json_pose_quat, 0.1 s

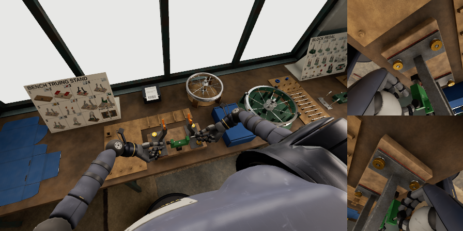R 366 -303 135, 17 99 5, -16 8 -98, 8, tips 15 36 124, 24 60 125, 5 58 125, -11 43 56, -22 42 51. L 395 -111 140, -15 -99 -4, 17 -6 98, 9, tips 15 -30 124, 15 -64 126, 7 -44 75, -10 -40 66, -21 -39 59. Base. Head -27 57. Camera 112 -32 853, 49 -25 -84, -45 -89 0
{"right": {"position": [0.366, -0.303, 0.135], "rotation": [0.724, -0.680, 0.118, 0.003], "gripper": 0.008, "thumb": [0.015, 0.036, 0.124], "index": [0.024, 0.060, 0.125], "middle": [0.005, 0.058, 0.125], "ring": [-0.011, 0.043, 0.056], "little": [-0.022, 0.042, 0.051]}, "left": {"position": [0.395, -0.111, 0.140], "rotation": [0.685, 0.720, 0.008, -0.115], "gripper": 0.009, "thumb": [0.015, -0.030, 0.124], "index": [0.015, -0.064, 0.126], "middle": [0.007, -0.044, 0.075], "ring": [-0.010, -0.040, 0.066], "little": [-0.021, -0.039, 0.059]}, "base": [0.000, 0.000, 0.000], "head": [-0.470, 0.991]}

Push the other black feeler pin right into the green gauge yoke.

{"right": {"position": [0.364, -0.302, 0.134], "rotation": [0.721, -0.681, 0.127, -0.004], "gripper": 0.000, "thumb": [0.017, 0.056, 0.116], "index": [0.022, 0.049, 0.121], "middle": [0.005, 0.049, 0.121], "little": [-0.021, 0.041, 0.051]}, "left": {"gripper": 0.008, "thumb": [0.015, -0.029, 0.124], "ring": [-0.010, -0.040, 0.065], "little": [-0.022, -0.040, 0.059]}, "head": [-0.468, 0.991]}
